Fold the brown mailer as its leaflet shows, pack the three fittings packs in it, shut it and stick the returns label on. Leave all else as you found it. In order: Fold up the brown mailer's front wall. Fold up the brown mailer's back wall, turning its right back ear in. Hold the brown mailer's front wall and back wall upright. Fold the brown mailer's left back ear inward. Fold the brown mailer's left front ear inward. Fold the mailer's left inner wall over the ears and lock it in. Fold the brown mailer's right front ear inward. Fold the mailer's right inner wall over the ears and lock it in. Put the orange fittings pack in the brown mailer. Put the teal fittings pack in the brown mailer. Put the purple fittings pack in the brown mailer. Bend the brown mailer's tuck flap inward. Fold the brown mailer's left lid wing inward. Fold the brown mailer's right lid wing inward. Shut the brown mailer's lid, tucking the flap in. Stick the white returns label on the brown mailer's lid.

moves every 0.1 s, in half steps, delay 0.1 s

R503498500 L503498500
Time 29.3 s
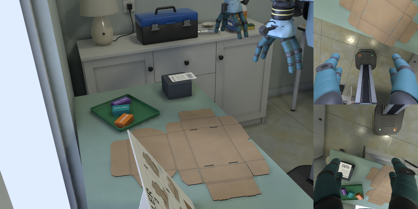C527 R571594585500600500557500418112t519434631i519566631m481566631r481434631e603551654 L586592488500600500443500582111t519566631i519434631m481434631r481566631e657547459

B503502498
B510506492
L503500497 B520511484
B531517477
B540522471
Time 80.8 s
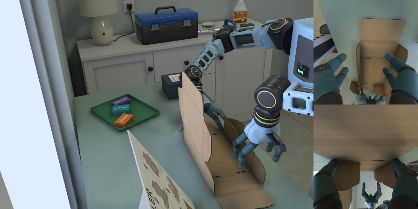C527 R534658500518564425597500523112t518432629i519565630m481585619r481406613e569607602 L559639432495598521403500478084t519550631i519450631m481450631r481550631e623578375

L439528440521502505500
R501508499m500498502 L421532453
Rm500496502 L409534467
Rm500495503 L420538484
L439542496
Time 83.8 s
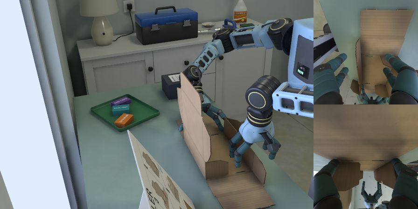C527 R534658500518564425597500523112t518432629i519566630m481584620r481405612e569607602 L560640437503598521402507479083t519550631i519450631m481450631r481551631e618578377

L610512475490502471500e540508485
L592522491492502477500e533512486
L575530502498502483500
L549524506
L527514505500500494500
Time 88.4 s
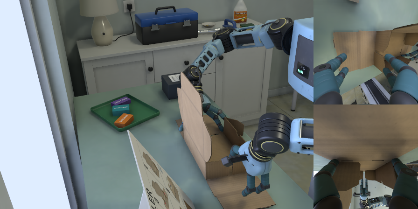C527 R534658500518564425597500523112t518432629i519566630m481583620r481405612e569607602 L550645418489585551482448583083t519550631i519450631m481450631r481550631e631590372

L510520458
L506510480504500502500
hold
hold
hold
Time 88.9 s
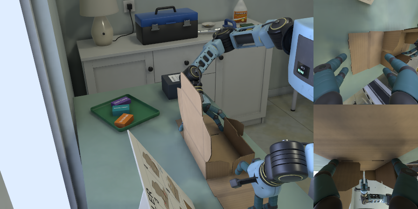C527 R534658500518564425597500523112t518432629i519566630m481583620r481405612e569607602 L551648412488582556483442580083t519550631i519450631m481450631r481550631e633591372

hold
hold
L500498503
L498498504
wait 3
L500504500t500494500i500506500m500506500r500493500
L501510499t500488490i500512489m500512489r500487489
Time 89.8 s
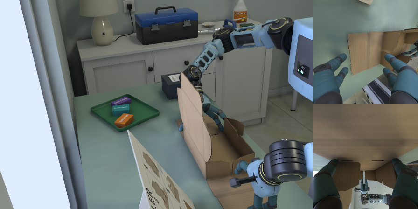C527 R534658500518564425597500523112t518432629i519566630m481583620r481405612e569607602 L551648412488582556483443580083t519550631i519450631m481450631r481550631e633591372

L501514499t500487487i500513488m500513488r500487488
L501514499t500485483i500516483m500517483r500484483
L501514499t500493495i500507497m500507497r500493497
L501514499t500493498i500512496m500512496r500488496
L501516499t500497497i500504495m500504495r500496495
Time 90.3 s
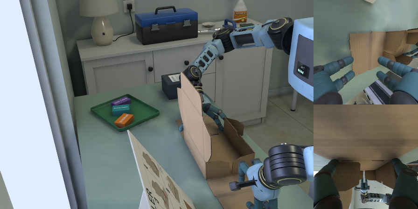C527 R534658500518564425597500523112t518432629i519566630m481583620r481405612e569607602 L551651412488582556483443580044t519530617i519469619m481469618r481530618e633592372

L501516499t500497495m500502494r500498494
L501514499t500500497i500499497m500498497r500502497
L500514500t500494497i500508496m500508496r500492496
L501514501t500500499i500499500m500500499r500501500
L503516500t500496498i500507497m500507497r500493497
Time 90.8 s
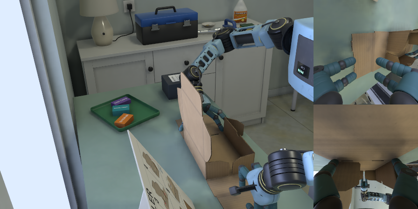C527 R534658500518564425597500523112t518432629i519566630m481583620r481405612e569607602 L551654411488582556483443580033t519525611i519475612m481475612r481525612e632593372

L503514500t500503501i500497500m500497500r500503500
L501514499t500502501
hold
hold
hold
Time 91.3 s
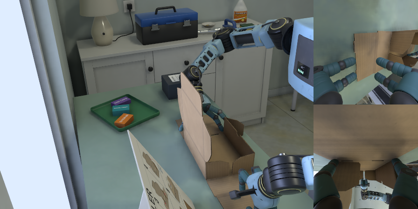C527 R534658500518564425597500523112t518432629i519566630m481583620r481405612e569607602 L551656411488582556483443580037t519527612i519473612m481473612r481527612e632593372

hold
L501512504
L502522509
L502528509
L501526507
L498518510
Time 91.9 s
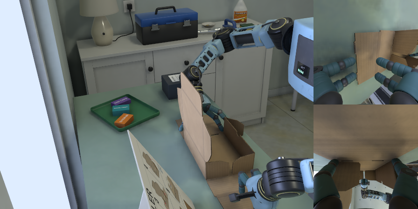C527 R534658500518564425597500523112t518432629i519566630m481583620r481405612e569607602 L552660412488582556483443580038t519527612i519473612m481473612r481527612e632594372

L498510513
L498504518
L498500518i500499500
L498492518
L498482513m500499501
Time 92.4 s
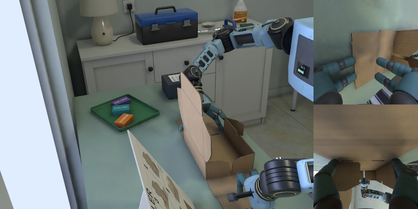C527 R534658500518564425597500523112t518432629i519566630m481583620r481405612e569607602 L551661415488582556483443580038t519527612i519473612m481473612r481527612e630595373

L498470513
L498460518
L496454525
L496452534m500501499
L494454541
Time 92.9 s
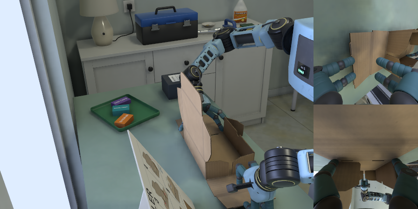C527 R534658500518564426597500523112t518432629i519566630m481583620r481405612e569607602 L550654417488582555483443581039t519527612i519471613m481472613r481527612e631593372

Rm500500501 L493460545
L493474539i500501499m500501499
hold
Rm500497502 L498500515503500500500m500499501
Rm500499501r500503503 L500504508
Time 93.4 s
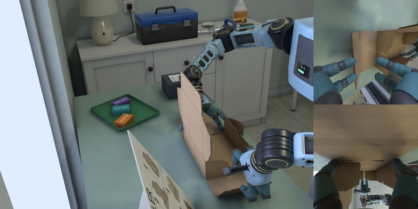C527 R534658501518564425597500523112t518432629i519566630m481586619r481405612e569607602 L549648422488583555483444581036t519527612i519474610m481474610r481527612e629592373

Ri500499501m500500499 Li500498502m500498502
Lm500497503
Li500497503
Lm500496503
Li500497503m500496503
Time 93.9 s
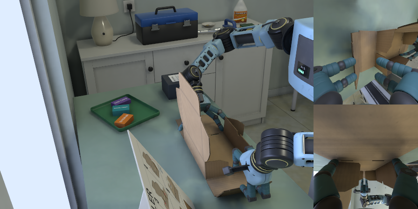C527 R534658501518564426597500523112t518432629i519566630m481585619r481404611e569607602 L549648422488582555483443581037t519527612i519474611m481474611r481527612e629592373

Li500497503
L506498500501500501500t500512511i500481516m500481516r500514513
L516482488501500507500t500513516i500481520m500480520r500512516
L525476480501500510500i500483518m500483518
L528478474t500505507i500493511m500493511r500507508
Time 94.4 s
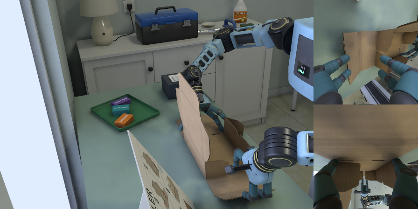C527 R534658501518564426597500523112t518432629i519567630m481585619r481404611e569607602 L550646420486582555484444581067t519539625i519456626m481455626r481538624e631591372

L528492466t500503503i500500503m500501503
L528518463502500496500i500504499m500504499r500503502
L525542471502500490500i500505497m500504497
L520556487502500490500i500503497
L512554510
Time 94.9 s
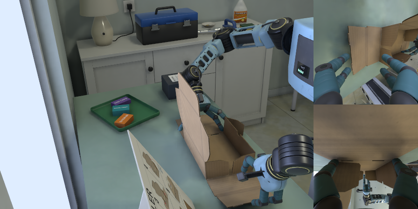C527 R534658501518564425597500523112t518432629i519567630m481585619r481404611e569607602 L556649414487582556483443580069t519543629i519457630m481456630r481543629e638592371

L506540533e487500501
L499522555e479500503
L496510572e472498505
L496496575500500503500
L498478562500500508500m500501500
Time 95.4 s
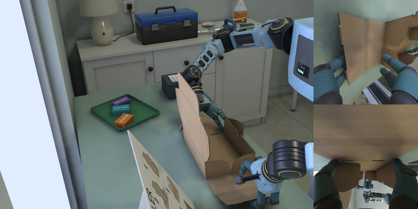C527 R534658501518564426597500523112t518432629i519567630m481585619r481404611e569607602 L556655423488582556483443580069t519543629i519457629m481456629r481543629e635592372

L499456550495500515500
L500438547489500521500
L498428554483498523500
L496424566478498523500
L491430576477496516500
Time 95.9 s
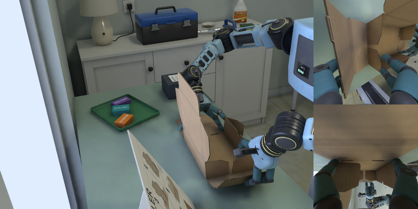C527 R534658500518564426597500523112t518432629i519567630m481585619r481404611e569607602 L555643435477584549489448585072t519543629i519454629m481456629r481543629e634589372

L487440586478496509500i500504501
L485454590483498505500
L484468591489498502500m500502500e414472531
L485480587i500503500e421476532
L485488582e428480534
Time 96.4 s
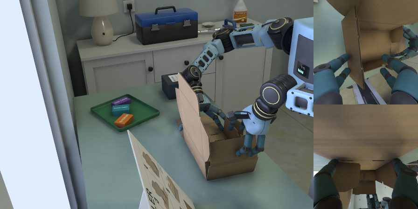C527 R534658500518564426597500523112t518432629i519567630m481585619r481404611e569607602 L552635451473588538490458590069t519543629i519457630m481456629r481543629e623585375

L491492552503500500500i500500499e458488522
L498494504511502500500i500499500m500503500
L506490454521504502500m500507500
L513488414531506504500i500499500m500509500
L517488389537506504500m500507500
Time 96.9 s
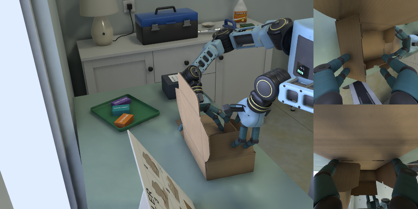C527 R534658501518564425597500523112t518432629i519567630m481585619r481404612e569607602 L551632453473585545491451587069t519543629i519458629m481457629r481543629e622585375

L520490378538508503500m500505500
L521496375538508503500
L521506375538506503500m500500501
L519514376538506503500m500497500
L519520379537506504500
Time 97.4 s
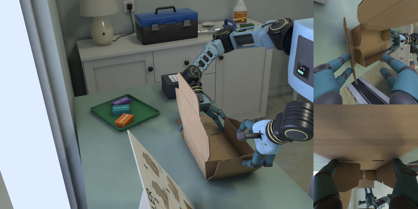C527 R534658501518564425597500523112t518432629i519567630m481585619r481404612e569607602 L555632429474569567496430571069t519543629i519457629m481459629r481543629e643591371

L517524392532504503500
L513532414524504502500
L508546441516502499500
L503564465509502498500e480506499
L499576482504500496500e474512502
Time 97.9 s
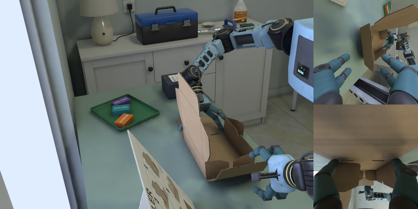C527 R534658500518564426597500523112t518432629i519567630m481585619r481404612e569607602 L558638413475557578499419558069t519543629i519457629m481457629r481543629e647593371

L498580491500500494500e472512502
L499568499
L500542500
L501520501
hold
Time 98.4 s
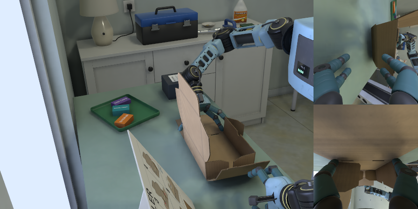C527 R534658500518564426597500523112t518432629i519567630m481585619r481404612e569607602 L557650412477556579497418557069t519543629i519457629m481457629r481543629e643595371

hold
hold
L495498524503500500500
L491498549506500503500
L484498580511502506500
L481496597515502508500
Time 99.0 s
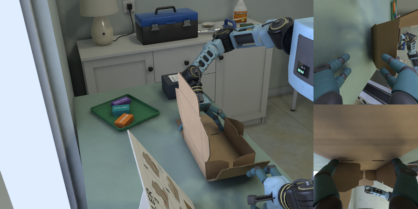C527 R534658500518564426597500523112t518432629i519567630m481585619r481404612e569607602 L556651416476555580497417556069t519543629i519457629m481457629r481543629e641596371

L479492604518502511500
L479490601514502512500
L481488594502500514500t500501500
L481486588487498518500
L480484578465492524500e483476499
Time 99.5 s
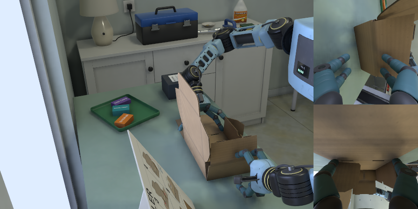C527 R534658500518564426597500523112t518432629i519567630m481585619r481404612e569607602 L552649436474547584504414550069t519543629i519457629m481457629r481543629e636598372

L482484569454488529500
L487484550461490525500r500501500
hold
L497494511490496507500
hold
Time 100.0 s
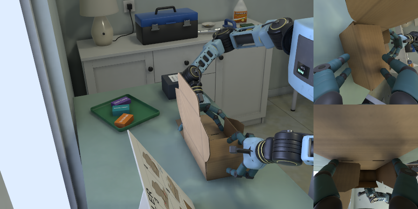C527 R534658500518564425597500523112t518432629i519567630m481585619r481404612e569607602 L548647446462560570512428568070t519543629i519457629m481457629r481544629e634594372

hold
hold
hold
L491514508484494506500t500491490i500514484m500514484r500499500
L482522513470488514500t500485483i500515483m500515483
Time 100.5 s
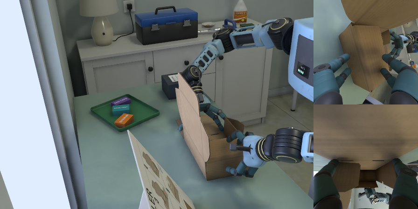C527 R534658500518564425597500523112t518432629i519567630m481585619r481404612e569607602 L548647446461561569512429570069t519543629i519458629m481458629r481544629e634593372

L475524515460484518500t500487484
L473522512458482520500t500491489i500507490m500507490
L472518505458480520500t500503502i500499501m500499501r500492499
L472516499458478520500t500504505i500500503m500500503r500488499
L472514496460476518500t500500502i500504499m500504499r500487496
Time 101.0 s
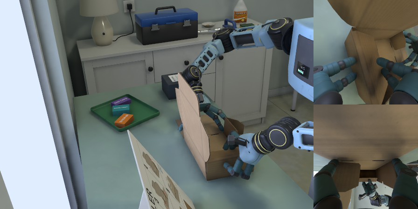C527 R534658500518564425597500523112t518432629i519567630m481585619r481404612e569607602 L543652448447573544510454588043t519531615i519472614m481472614r481542628e625590374

L472512493463476515500t500494496i500506496m500506496r500487490
L476510495467476511500t500494495r500491491
L482508495473480509500
L489504497480486505500t500498498i500503498m500503498r500494496
Lt500496497i500505496m500504496r500490492
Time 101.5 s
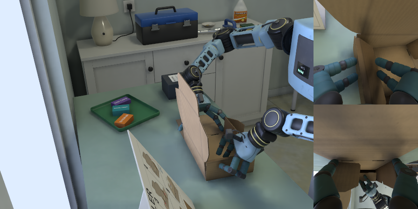C527 R534658500518564425597500523112t518432629i519567630m481585619r481404611e569607602 L538655446437575520499474596032t519525611i519477611m481477610r481532619e618592376

Lt500496497i500506496m500505496r500489492
Lt500502499i500497499m500497500r500495491
Lt500503501i500495501m500495502r500497492
L503500500500500500500t500503501m500494502r500498493
Lm500497501r500497495
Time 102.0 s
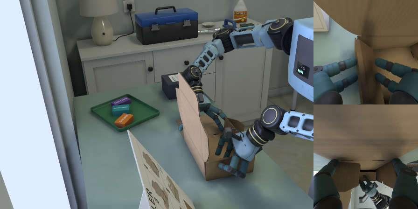C527 R534658500518564425597500523112t518432629i519567630m481585619r481404612e569607602 L538655446436575516497477597032t519524609i519475609m481476609r481526610e616592378

L503502497496496498500t500495500i500504500m500504500r500501501
L500506494487490498500t500495500
L498506491480484496500t500495500i500504500
L496508490476480495500t500495499i500500499m500506499
L495508488476480495500t500495500r500501501
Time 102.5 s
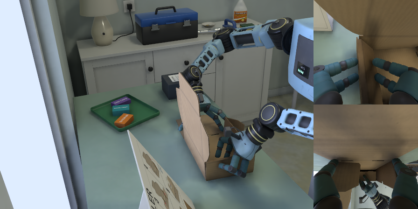C527 R534658500518564425597500523112t518432629i519566630m481585619r481404612e569607602 L537656445437578505490485598024t519519609i519478609m481479609r481526610e611592380

L496512484480478496500t500495500i500499500m500505500
L499510484487482498500t500495500m500499500
L500508489t500495500
L500506492t500496497i500508496m500507496r500491496
Lt500491493i500515491m500515490r500483491
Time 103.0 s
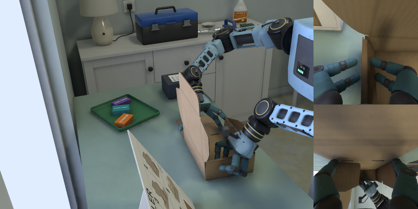C527 R534658500518564425597500523112t518432629i519566631m481585619r481404612e569607602 L537657443438578492480494598020t519514610i519477609m481481609r481526611e607593383

Lt500488490i500519486m500520485r500479486
Rm500497501 Li500513490m500515488r500485490
Rm500496502 Lt500490492i500508494m500514489r500487491
Rm500495503 L502500496500498500500i500508495r500487492
hold
